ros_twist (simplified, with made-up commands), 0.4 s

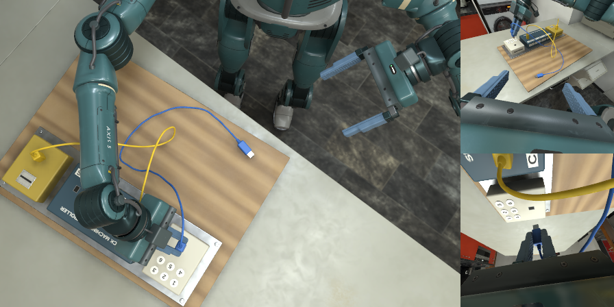R 672 -110 1180, 19 54 -82, -96 26 -6, 17. L 357 126 1275, 47 -72 -51, -87 -46 -17, 110. Base. Camera 628 -25 2016, -18 -3 -98, -21 98 1

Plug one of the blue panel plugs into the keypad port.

right_twist: {linear: {x: 0.010, y: -0.004, z: -0.067}, angular: {x: 0.00, y: 0.11, z: -0.15}}
right_gripper: {position: 0.000}
left_twist: {linear: {x: 0.000, y: 0.000, z: 0.000}, angular: {x: 0.00, y: 0.00, z: 0.00}}
left_gripper: {position: 0.110}
cmd_vel: {linear: {x: 0.000, y: 0.000}, angular: {z: 0.000}}
